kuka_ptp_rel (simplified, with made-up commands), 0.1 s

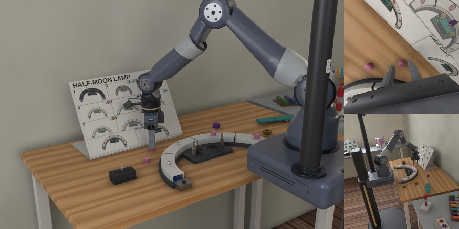R joints -33 59 71 0 49 -28, 512 293 33, 0 1 -100, 87 -49 0, 37. Torso joints 581. Base. Camera -697 984 612, 80 -51 -32, -55 -84 -1

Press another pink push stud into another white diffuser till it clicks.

PTP_REL {A1 -0.02, A2 0.51, A3 -0.09, A4 0.01, A5 -0.41, A6 0.01}
